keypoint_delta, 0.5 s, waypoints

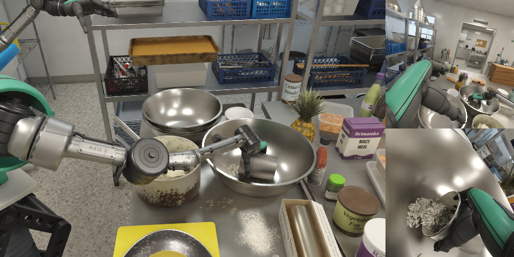R 203 712 847, 14 99 2, 30 -6 95, 94, tips 15 -11 123, 21 104 125, 4 92 125, -12 95 122, -28 96 106. L -316 273 1075, 67 49 -55, -74 41 -53, 96, tips 15 12 123, 21 -106 124, 4 -106 125, -13 -107 122, -28 -104 102. Camera 754, 0 55 83, 100 0 0

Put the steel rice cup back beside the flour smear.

R500484499505499517494501483t500529503i500483504m500490499r500499500l500501500 L501500500
